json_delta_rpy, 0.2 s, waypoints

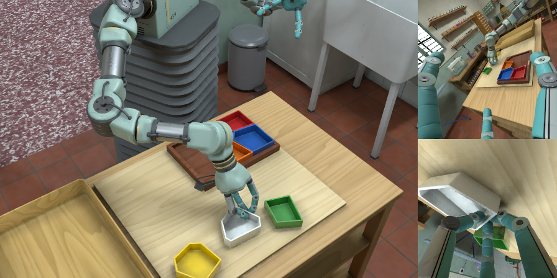R 586 -486 39, 46 -7 -88, 7 100 -4, 6, tips 0 -14 147, 10 6 147, -7 5 147. L 439 92 296, 11 -99 -7, -99 -10 -11, 142, tips 0 82 147, 71 -41 147, -71 -41 147. Base. Camera 858 -1210 1038, -34 64 -69, 88 47 0

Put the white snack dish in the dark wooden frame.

{"right": {"position": {"x": 0.0, "y": -0.1, "z": -0.2}, "grip": 0.06, "thumb": {"thumb_x": 0.0, "thumb_y": 22.0, "thumb_z": -13.0}, "index": {"index_x": -26.0, "index_y": -15.0, "index_z": -20.0}, "middle": {"middle_x": 24.0, "middle_y": -15.0, "middle_z": -21.0}}, "left": {"position": {"x": 0.0, "y": -0.3, "z": 0.1}}, "base": {"forward": 0.1, "left": 0.0, "turn_left": 0.0}}
